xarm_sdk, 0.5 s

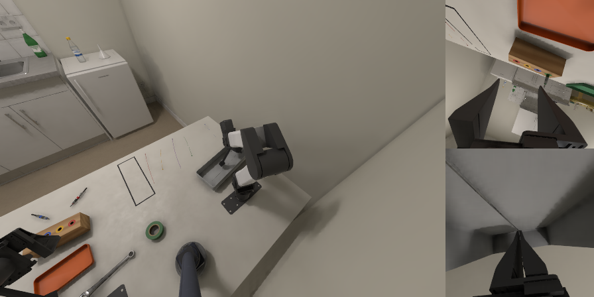R 252 -468 17, 18 -73 -66, 97 25 0, 3. L 284 308 127, 81 -17 -56, 7 98 -19, 75. Camera -100 -50 642, 50 -42 -75, -64 -77 0
right.set_servo_cartesian([251.6, -468.5, 16.8, -179.8, 48.8, 104.4])
right.set_gripper_position(31)
left.set_servo_cartesian([284.5, 308.1, 126.6, -161.0, 53.5, -168.8])
left.set_gripper_position(850)

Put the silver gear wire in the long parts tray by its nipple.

right.set_servo_cartesian([250.4, -468.1, 17.1, -179.7, 48.8, 104.5])
right.set_gripper_position(336)
left.set_servo_cartesian([284.5, 308.1, 126.7, -161.0, 53.5, -168.9])
